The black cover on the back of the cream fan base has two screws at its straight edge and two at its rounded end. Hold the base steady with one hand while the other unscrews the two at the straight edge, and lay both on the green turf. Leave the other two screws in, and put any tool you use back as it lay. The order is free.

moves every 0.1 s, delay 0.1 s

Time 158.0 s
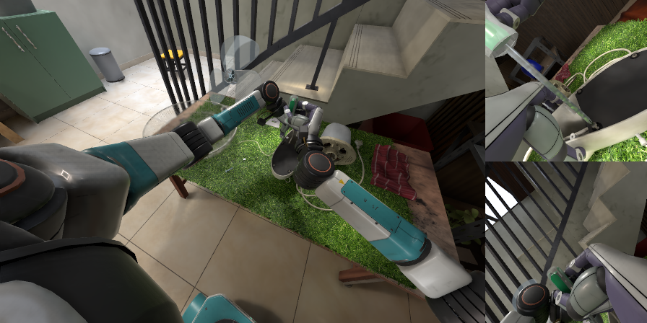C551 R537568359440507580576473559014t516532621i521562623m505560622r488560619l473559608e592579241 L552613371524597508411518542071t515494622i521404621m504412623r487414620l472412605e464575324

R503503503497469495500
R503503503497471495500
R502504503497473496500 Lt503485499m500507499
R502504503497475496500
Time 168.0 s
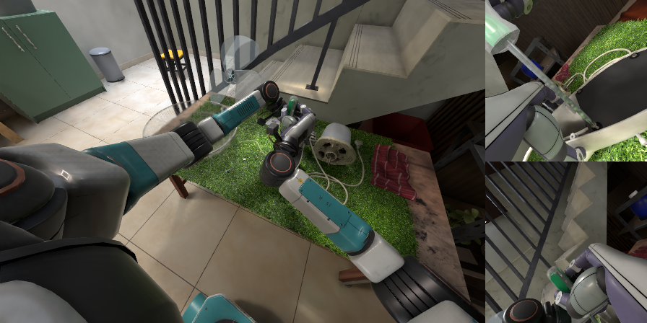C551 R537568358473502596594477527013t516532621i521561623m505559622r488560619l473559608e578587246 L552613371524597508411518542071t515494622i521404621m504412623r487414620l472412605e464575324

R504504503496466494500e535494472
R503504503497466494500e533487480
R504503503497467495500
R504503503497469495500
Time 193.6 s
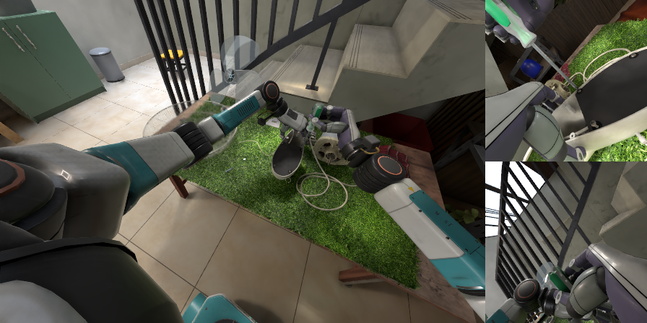C551 R552569352419511558553471580011t516532621i522559622m505556621r488557619l473556607e600579227 L552613371523597509411518542071t515494622i521404621m503411623r487413619l472412605e465575324

R501504501498476496500e500489517
R500505502498476496500e498488522
R500505502498476496500i499485495e495486527
R499505502497475495500
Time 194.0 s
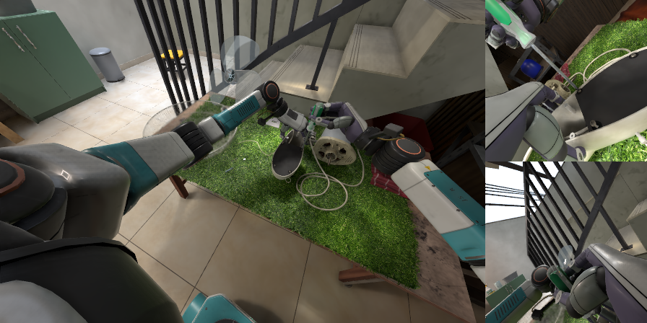C551 R552569352405517527521471593011t516532622i521560622m504556621r487557619l473556607e601572235 L552613371523597509411518542071t515494622i521404621m503411623r487413619l472412605e465575324

R499506502497473495500
R499506501497473495500
R499506501498475495500
R499505500498480496500
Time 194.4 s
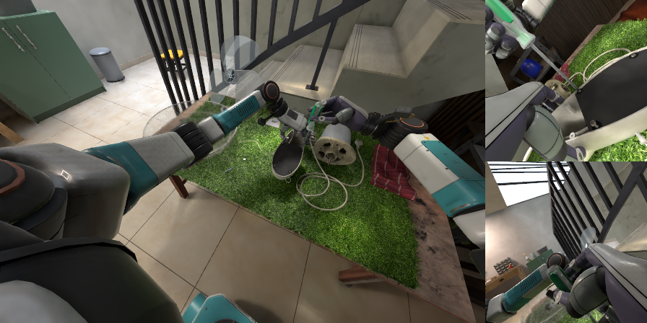C551 R551570352404524486480475595010t517532622i521559622m504556621r487556619l473556607e593560257 L552613371523597509411517542071t515493622i521404621m503411623r487413619l472412605e465575324

R499503498499488498500
R500501497500496499500
R501501497500505500500
R501502497501512501500
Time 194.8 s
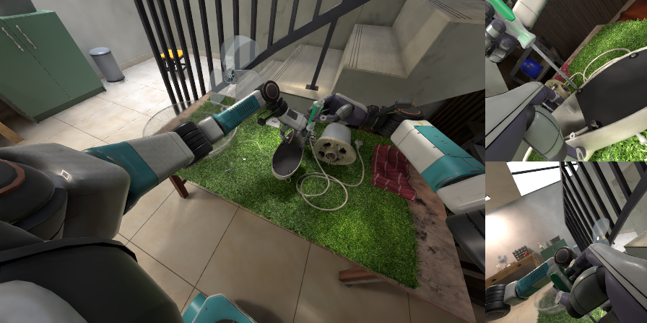C551 R551569351405525480474476593010t516532622i521559622m504556621r487556619l473556607e591558260 L552613371523597508411518542071t515494622i521404621m503411623r487413619l472412605e465575324

R502502496502518503500
R501502496502522504500
R501501496502523503500
R501501496502522503500t497528487i500487496r501495498
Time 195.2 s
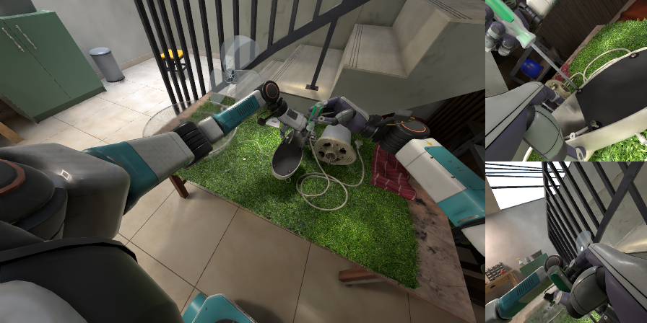C551 R551569352403521510504473596010t516532622i521559622m504556621r487557619l473556607e600567243 L552613371523597508411518542071t515494622i521404621m503411623r487413619l472412605e464575324

R501501495502520504500
R500501495502519503500
R500501497502519503500
R500501497502518503500
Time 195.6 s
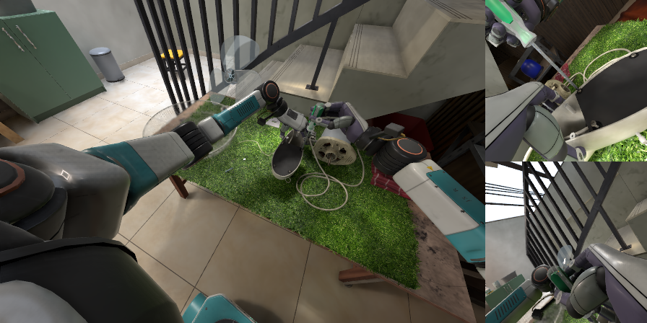C551 R552569351409515538533472590011t515532622i522560622m504556621r488557619l473556607e603573232 L552613371523597508411518542071t515494622i521404621m503411623r487413619l472412605e464575324

R500501496502519503500
R499501496502520503500
R498500497502521503500
R499500497502522503500e491514494
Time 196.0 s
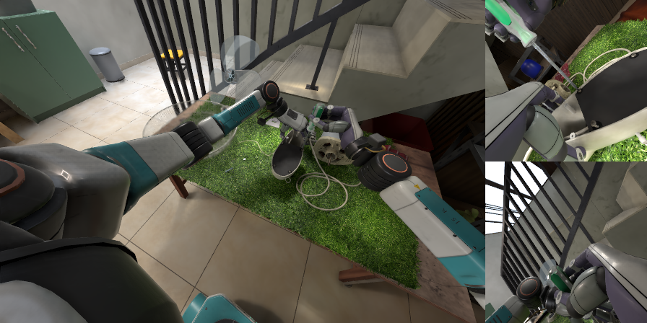C551 R552569351424510564559472575011t515532622i522560622m504556621r488557619l473556607e601578226 L552613371523597508411518542071t515494622i521404621m503411623r487413619l472412605e464575324

R498501496502524503500
R498501496502525504500e477523502
R498501497502527504500e469527506
R498501497503528504500
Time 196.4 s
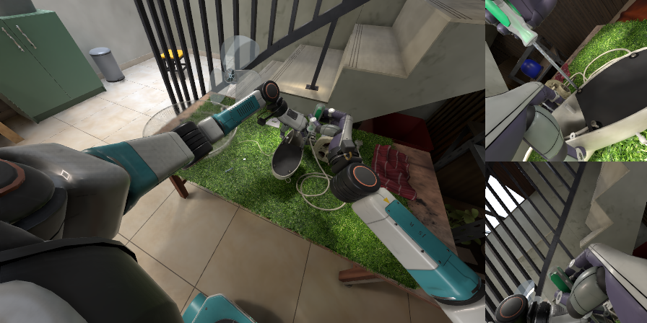C551 R553569351447505585581474552010t515532622i522560622m504556621r488557619l473556607e596584226 L552613371523597508411518542071t515494622i521404621m503411623r487413619l472412605e464575324

R497501497503529504500e455527514
R497501498502530504500
R497500499502529504500e449518523
R497500499503529504500
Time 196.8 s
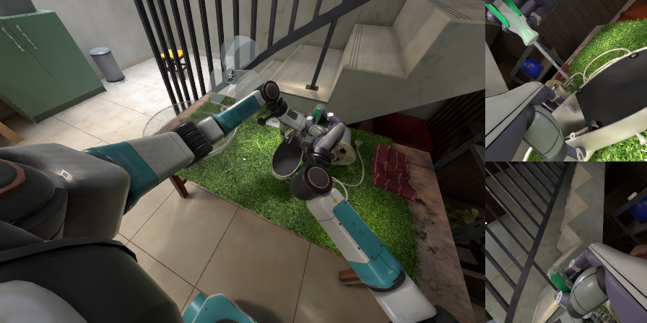C551 R553569350493499600598479507011t515532622i522559622m504556621r488557619l473556607e572597234 L552613371523597508411518542071t515494622i521404621m504411623r487413619l472412605e465575324

R497501499503528504500e452505526
R497501499502525504500e463495528
R498501500501521504500t499528487e477489527
R498501500501516503500e487488524
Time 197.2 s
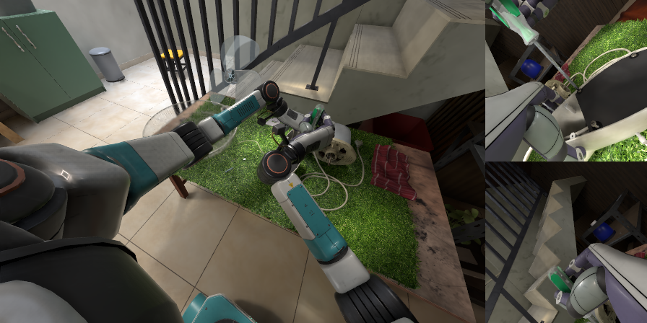C551 R554569350530496595594486470010t515532622i522560622m504556621r488557619l472556607e556597246 L552613371523597508411518542071t515494622i521404621m504411623r487413619l472412605e465575324

R499501500500509501500
R500501500
hold
hold
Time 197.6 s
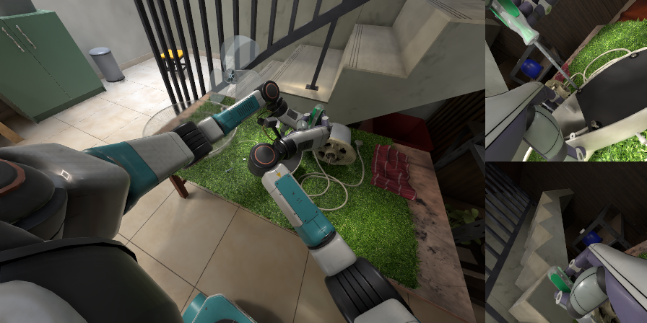C551 R553569350538496593592487462010t515532622i522560622m504556621r488557619l473556607e554595249 L552613371523597508411518542071t515494622i521404621m504411623r487413619l472412605e464575324

R501503501e504498501
R501505501499498500500e509498500
R502505501498491499500e519501492
R504504501497483497500e531503482
R505503501497475496500e543502473
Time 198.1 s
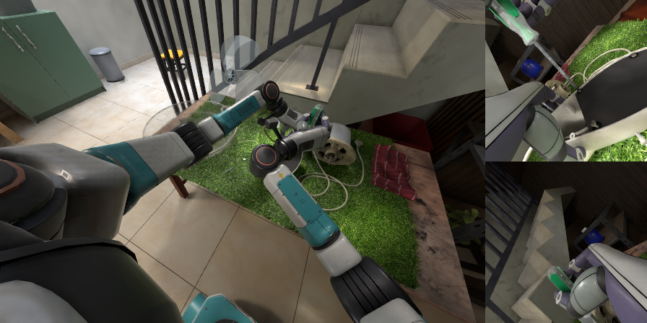C551 R554569350529496596594485470010t515532622i522560622m504556621r488557619l473556607e562594247 L552613371523597508411518542071t515494622i521404621m503411623r487413619l472412605e465575324

R504503501497470495500e553496469
R503504501496466495500e556490467
R503504502496465495500e548490465
R503504502496465494500e538491465
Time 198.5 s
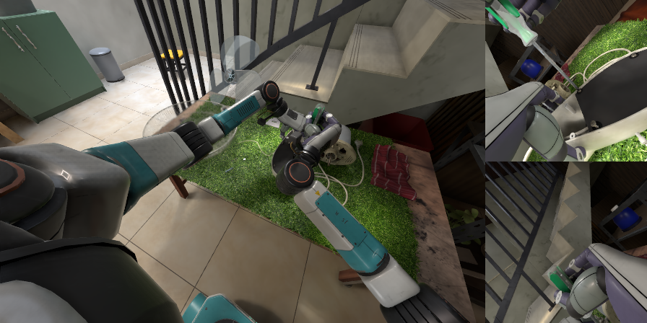C551 R554569351486499599597478514010t516532622i522560622m504556621r488556619l473556607e582592234 L552613371523597508411518542071t515494622i521404621m503411623r487413619l472412605e465575324

R502504502496465494500e539483473
R502503501497465495500e540474483
R502503502497467495500
R502503501497469495500
